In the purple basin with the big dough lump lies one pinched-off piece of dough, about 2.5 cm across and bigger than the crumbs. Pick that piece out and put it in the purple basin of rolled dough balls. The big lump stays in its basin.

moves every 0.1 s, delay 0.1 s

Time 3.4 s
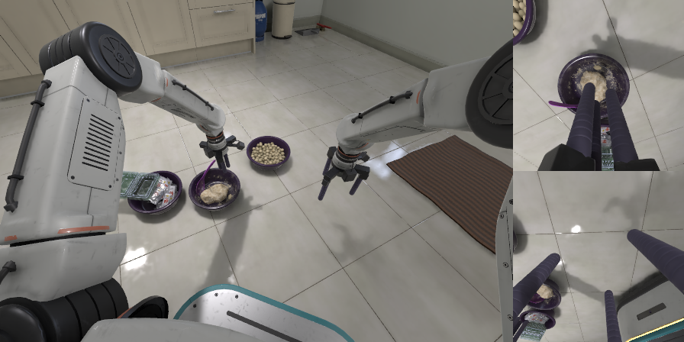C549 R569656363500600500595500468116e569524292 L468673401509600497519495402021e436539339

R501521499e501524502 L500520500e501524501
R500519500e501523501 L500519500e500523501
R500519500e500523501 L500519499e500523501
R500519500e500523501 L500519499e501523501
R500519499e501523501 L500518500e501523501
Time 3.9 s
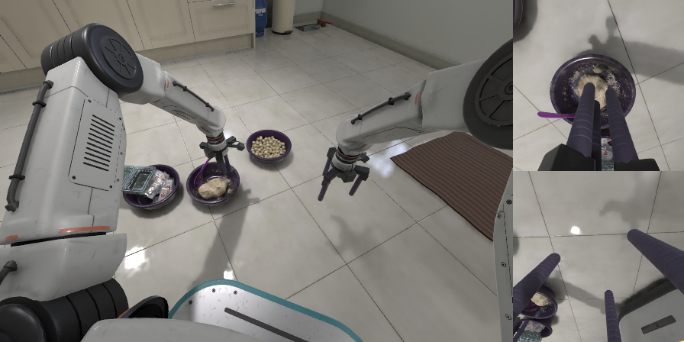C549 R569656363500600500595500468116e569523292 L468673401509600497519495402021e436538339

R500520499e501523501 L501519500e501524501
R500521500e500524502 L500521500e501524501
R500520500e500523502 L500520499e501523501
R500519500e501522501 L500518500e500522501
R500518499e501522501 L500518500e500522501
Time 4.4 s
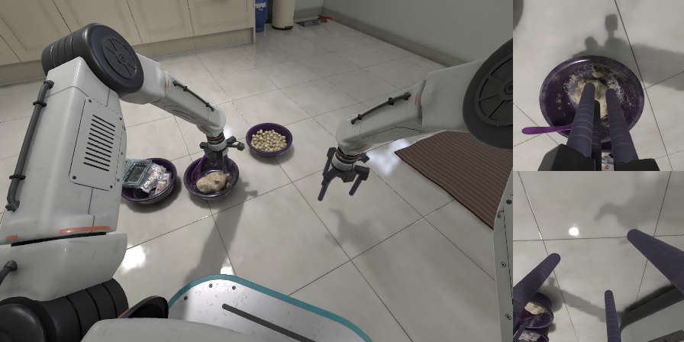C549 R569656363500600500595500468116e569524292 L468673401509600497519495402021e436539339

R500517499e500521500 L500517500e500521500
R500512500e500518499 L500512499e500518499
R500506500e501512500 L500505500e500511499
Re501505501 Le500505501
hold
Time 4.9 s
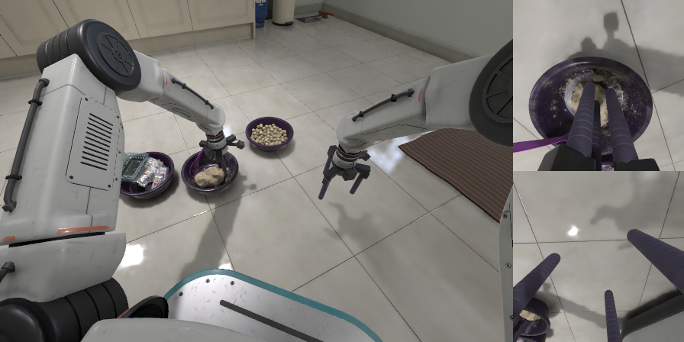C549 R569654363500600500595500468116e569522291 L468671401509600497519495402021e436537338

hold
hold
hold
L500516499500502500500
L500532499500504500500
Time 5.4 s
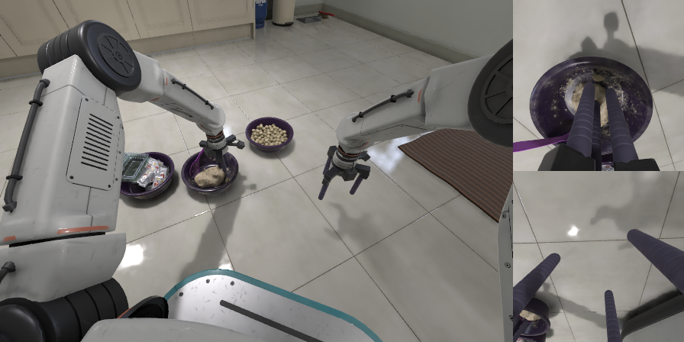C549 R569654364500600500595500468116e569523292 L468674401509600497518495402021e436540340

L499537499500504500500
L499530501501503499500
L499522501501502499500
L498514500
L497507501
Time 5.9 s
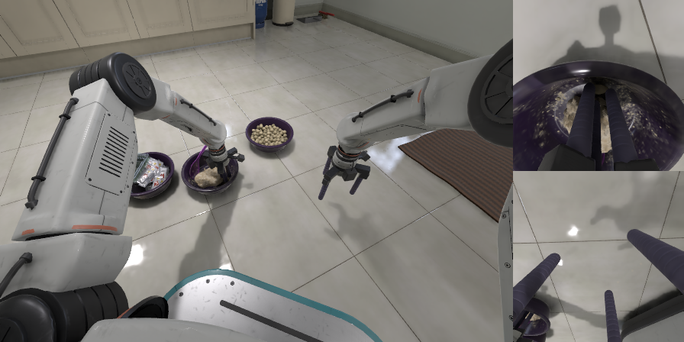C549 R569654363500600500595500468116e569523291 L467689401509599496513495401021e436551343

L497506500
L499503500
L499500501
hold
L500499500
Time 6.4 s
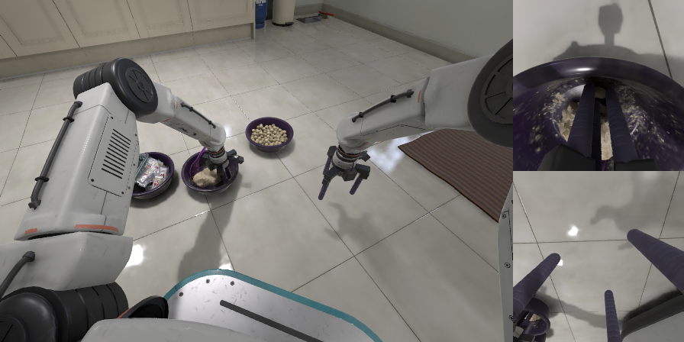C549 R569654363500600500595500468116e569523291 L467691401509599496513495401021e436553344

L500499499500500501495
hold
hold
L500499500501500500497
hold
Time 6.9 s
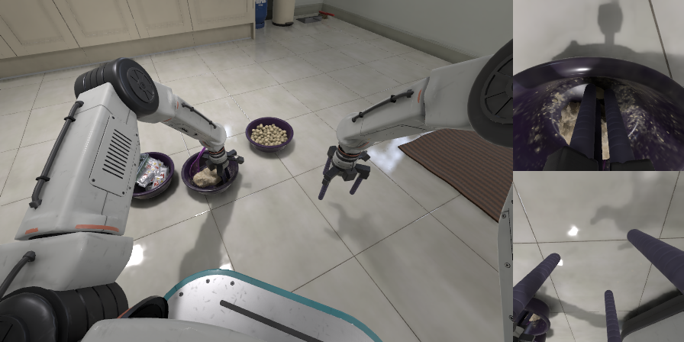C549 R569654363500600500595500468116e569523291 L467691401509600497513496401014e437553344

L500498500500500500500
hold
L500499500
hold
hold
L500493500
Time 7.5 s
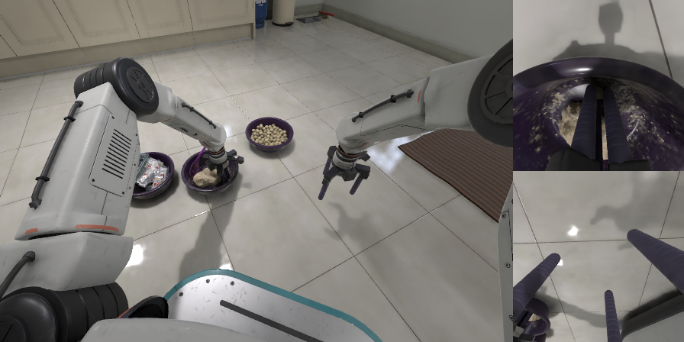C549 R569654363500600500595500468116e569523291 L467691401509600496513495401014e437553344

L500484500
L500471500
L500461499
L501455500
L500457500
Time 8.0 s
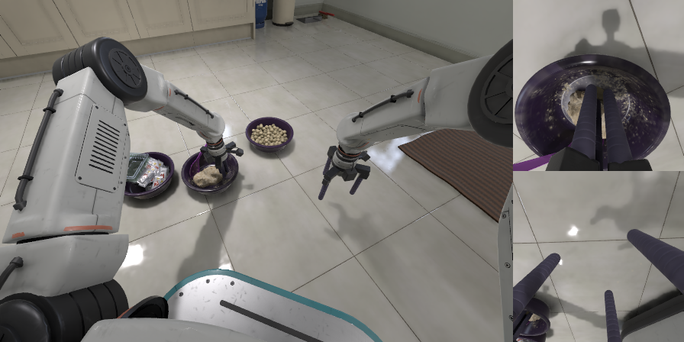C549 R569654363500600500595500468116e569523291 L467675401509600497513496401014e435541340

L500473499
L500491499
hold
hold
hold
